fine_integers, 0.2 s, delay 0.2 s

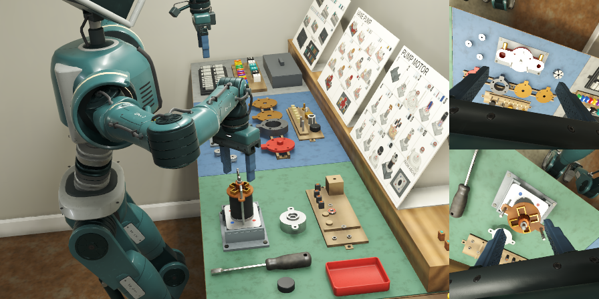R 325 -250 169, 1 0 -100, -64 77 0, 63. L 327 349 302, 0 0 -100, 0 100 0, 110. Base. Camera 153 -1460 845, 10 89 -45, 98 -15 -8
32479,-25007,16921,-10608,29498,-14,6337,32663,34915,30245,0,31414,7,11000,0,0,0

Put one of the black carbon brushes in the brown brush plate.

36443,-22891,18544,-8854,30113,92,1914,32670,34930,30259,7,31415,5,11000,-11,-18,0
